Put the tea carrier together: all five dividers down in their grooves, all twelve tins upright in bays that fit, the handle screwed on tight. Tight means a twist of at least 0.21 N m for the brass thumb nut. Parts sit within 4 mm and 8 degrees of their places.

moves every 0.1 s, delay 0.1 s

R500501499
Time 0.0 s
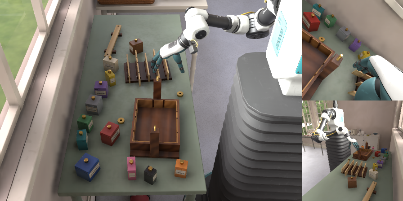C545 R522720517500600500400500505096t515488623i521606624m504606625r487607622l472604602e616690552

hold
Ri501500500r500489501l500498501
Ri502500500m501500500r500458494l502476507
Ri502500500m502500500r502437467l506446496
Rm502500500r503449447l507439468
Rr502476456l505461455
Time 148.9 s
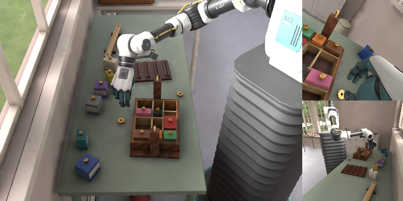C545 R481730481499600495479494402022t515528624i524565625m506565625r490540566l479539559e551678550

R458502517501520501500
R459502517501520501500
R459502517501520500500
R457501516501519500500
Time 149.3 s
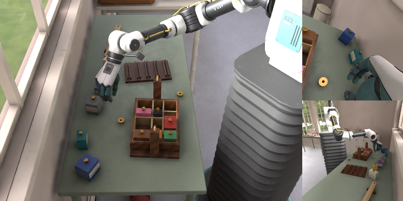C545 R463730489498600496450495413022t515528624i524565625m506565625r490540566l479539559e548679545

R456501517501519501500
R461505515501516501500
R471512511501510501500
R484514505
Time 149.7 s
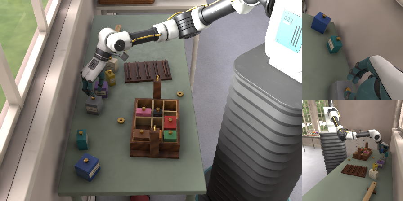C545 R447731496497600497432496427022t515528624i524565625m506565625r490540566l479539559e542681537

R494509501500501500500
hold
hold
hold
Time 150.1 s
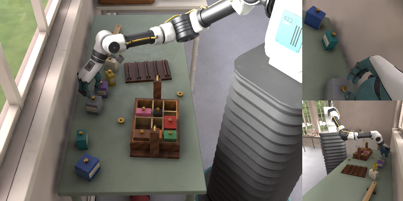C545 R444734497497600496430496428022t515528624i524565625m506565625r490540566l479539559e539681532

hold
hold
R501501498
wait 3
R501509499
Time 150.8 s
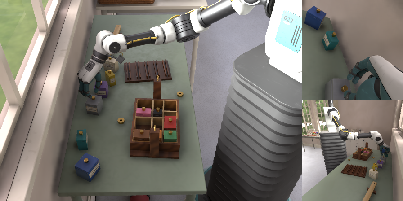C545 R444733497497600496430496428022t515528624i524565625m506565625r490540566l479539559e540681532

R501517499t500504500i500495500m500495500
R501520498
R500515498i500495500m500495500
Rt500503500i500495500m500495500
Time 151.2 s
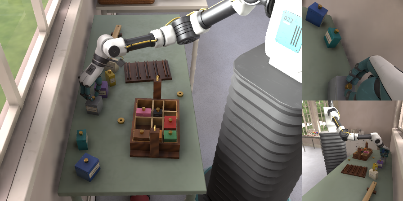C545 R445739497497600496430496428015t515531624i524561625m506561625r490540566l479539559e540682530

R500503499t500503500i500495500m500495500
Rt500503500i500494500m500495500
Rt500499501i500494500m500500499
R501501498501500500500t500502499i499498499m500498499
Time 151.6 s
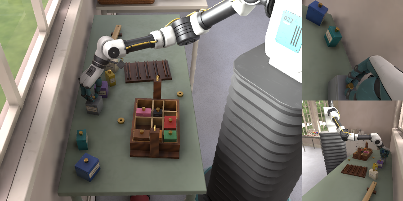C545 R444740497497600496430495428009t515533624i524556626m506557626r490540566l479539559e540683529

Rt501508497i499498498m500497498r500500498l500500498
Rt501506498i499500499m500497499r500500497
R500501499t501506498i500498499l500500497
R500496499t500505499r500500497
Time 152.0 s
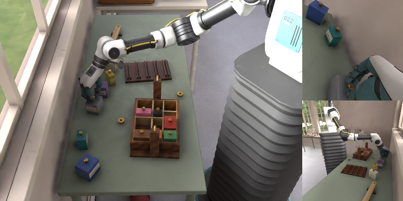C545 R445740497497600497430496428008t515533624i524556625m506557625r490540564l479539558e540683529

R500487499500501500500r500500497l501501498
R503475498500505500500m500497499
R507466498500511500500
R513464497500516500500t500506499i499497499r500501499l500501499
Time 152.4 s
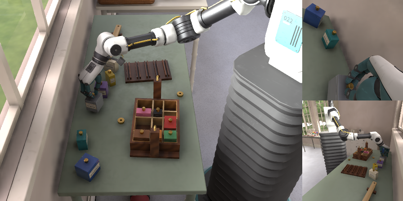C545 R445735497497600497429496430008t515534624i524556625m506557625r490540561l479540555e541682532

R518469496500518500500m500496498r500501498l500501498
R522477495500519500500t500507498
R524485494500520500500r499501498
R525490494500520499500l500500499
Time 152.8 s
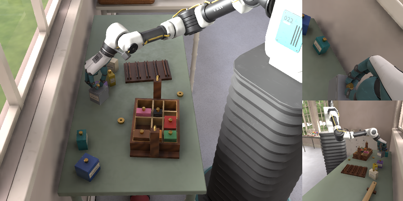C545 R452722496496600498413495451008t515534624i524555625m507557625r490541559l479541553e547680543

R527494494500520499500
R528497494500520499500
R528500494500520500500
R528501493500520500500
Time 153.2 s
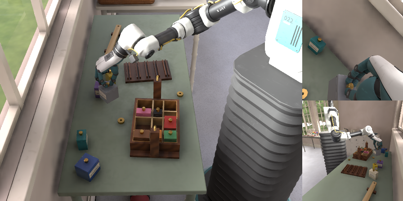C545 R463719495496600499403496476008t515534624i524555625m507556625r490542558l478541553e553682547

R528502493500520500500
R527502494501520499500
R527502494501520499500
R527501494500519500500
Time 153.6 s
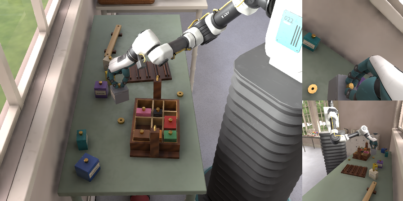C545 R474719494495600500400495504008t515534624i524555625m507557625r490542558l478541553e562691542

R527501494500519500500
R528502494501520500500
R527502493501520499500
R529502493501520499500
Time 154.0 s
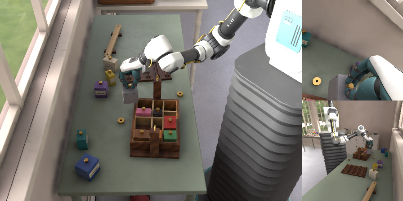C545 R485719492495600501405495530008t515534624i524555625m507557625r490542558l478541553e571700530

R530502493500520499500
R528506494500516500500
R521514495501510500500
R513517496
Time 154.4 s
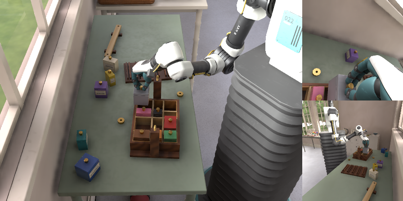C545 R496720491495600502415495552008t515534624i524555625m507556625r490542558l478541553e580707515

R505512497
R501505498500500499500
hold
hold
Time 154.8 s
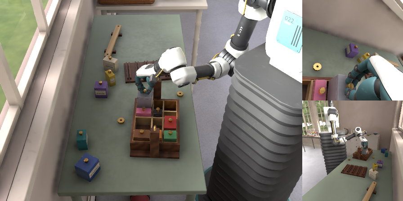C545 R498724490496600503416496554008t515534624i524555625m507557625r490542558l478541553e586708513

hold
hold
R499501498501496500500
R498502498502493500500
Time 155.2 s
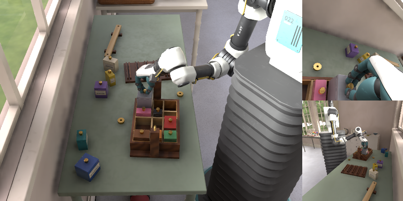C545 R498724490497600503416496554008t515534624i524555625m507556625r490542558l478541553e585708513

R499504498502493500500
R500505498
R500507498
R500507498
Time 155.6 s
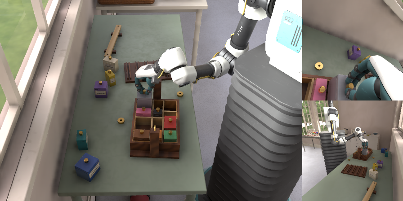C545 R498725490496600504412495547008t515534624i524555625m507556625r490542558l478541553e586708514

R500508498
R500507498
hold
hold
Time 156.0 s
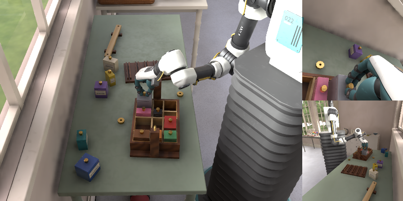C545 R498727490496600504412495547008t515534624i524555625m507557625r490542558l478541553e587708514

hold
R500507499
R500514499
R500519498
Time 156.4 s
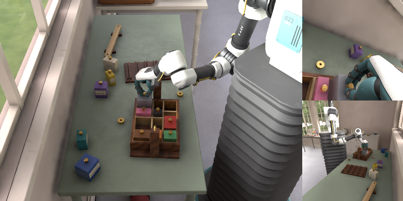C545 R498729490496600504412495547008t515534624i524555625m507557625r490542558l478541553e587708515

R500519498
R500517498
R500514499
hold
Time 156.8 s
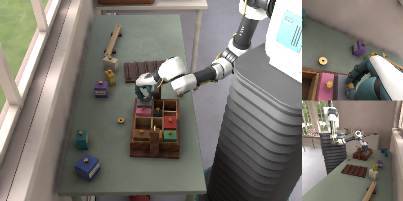C545 R498735490496600504412495547008t515534624i524555625m507556625r490542558l478541553e589708515

hold
R500501498
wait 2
Rt500504499i500499500m500498499
Rt500499500i500499500m500499500
Rt500498500i500502500m500502500
Rt500496500i500504500m500504500
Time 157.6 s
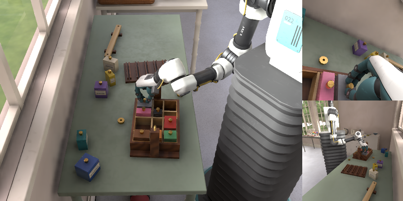C545 R498737490496600504412495547008t515533624i524556626m507557625r490542558l478541553e590708515

Rt500494500i501509500m500508500r500500502l500500502
Rt500496500i500508500r500498503
Rt500499500r501497504l501497503
Rr500498503l501498503
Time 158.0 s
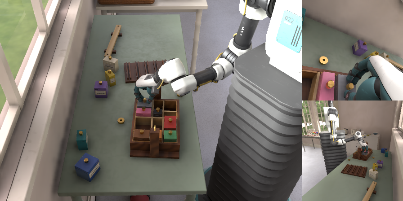C545 R498737490496600504412495547021t515528624i525563625m507564625r490541560l478541554e590708515

Ri499500500r500500502l501499504
Rr500500502
Rr500500502l500500502
Rr500500502l500500501
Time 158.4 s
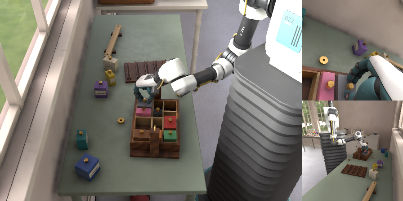C545 R498736490496600504412495547022t515528624i523565625m507565625r490539564l479539558e590708515

R499497498l500500501
R499488498r500501501
R493482489500498500500r500501501
R484484474500493500500
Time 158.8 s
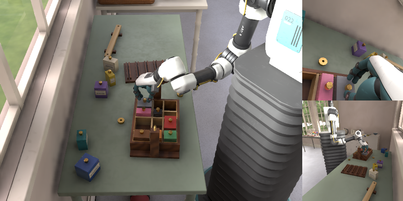C545 R498733490496600504412495547022t515529624i523565625m507565625r490540565l478539560e589708515

R474491461500488500500
R470498456500483500500
R469501455500481500500
R470501455500480500500
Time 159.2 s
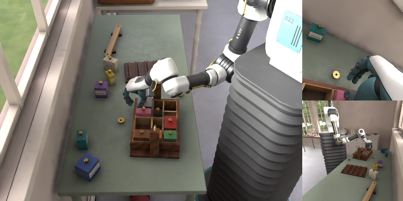C545 R488730476496600503405495531022t515529624i523565625m507565625r490540566l478539560e582708504

R470501454499480500500
R470501455499480500500
R470501455499480500500
R469501455499479501500
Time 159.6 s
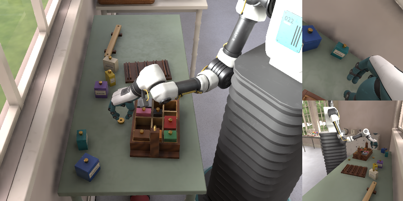C545 R476730459496600502400496504022t515529624i523565625m507565625r490540566l478539560e573706492

R469502455499480501500
R469502455499480500500
R470501455499480500500
R470501455499480500500
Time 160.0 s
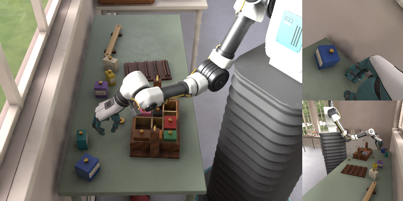C545 R464730441496600500403496477022t515529624i523565625m507565625r490540566l478539560e562701482

R469502454499480500500
R468502454499481500500
R473505461500485500500
R481512472500491500500
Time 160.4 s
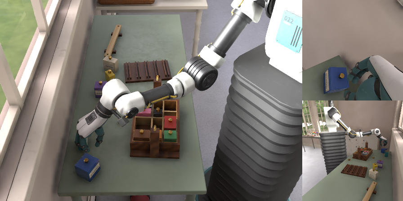C545 R452730424496600498412496453022t515529624i523565625m507565625r490540566l478539560e548689472

R489515484
hold
R499504498499500501500
hold
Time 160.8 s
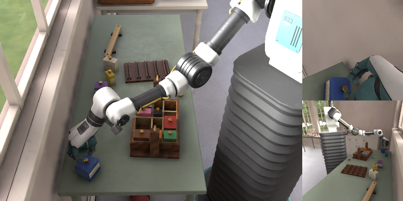C545 R448733418497600498415496448022t515529624i523565625m507565625r490540566l478539560e542681466

hold
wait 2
R499502499
R499503499
hold
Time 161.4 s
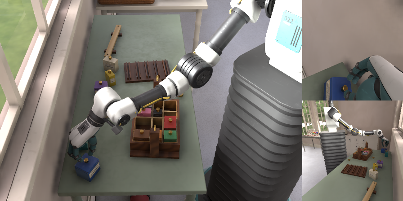C545 R448734418496600498415495448022t515529624i523565625m507565625r490540566l478539560e542682466

hold
hold
R500509499
R501516499t500505500i500495500m499495500
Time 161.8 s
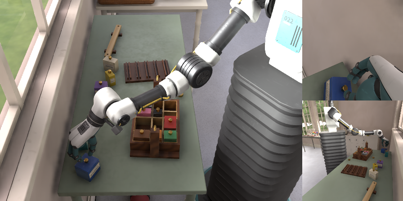C545 R448734418496600498415496448022t515529624i523565625m507565625r490540566l478539560e542681466

R501519499
R500515498i500495500m500495500
R500510498t500504500i500495500m500495500
Rt500504500i500495500m500495500
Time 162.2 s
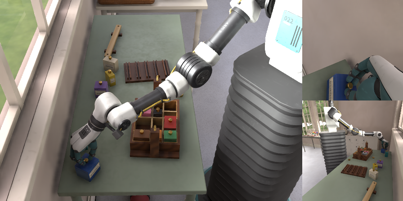C545 R448740419496600498415496448012t515533624i523560626m506560625r490540566l478539560e542681466

R500502499t500499500i500494500m500495500
Rt500502499i500498499m500499499
Rt500507498i499497498m500498498r500500499l500500499
Rt501510497m500498498r500500497l501500497
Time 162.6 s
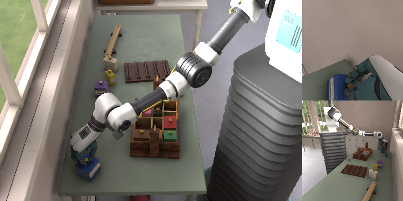C545 R448740418496600498415495448009t515533624i524556626m506557625r490540566l478539560e541681466

hold
R499496499t501507498i499496499r500500497
R499487499m500497499r500500497l500500498
R502472500500499500500l500500498
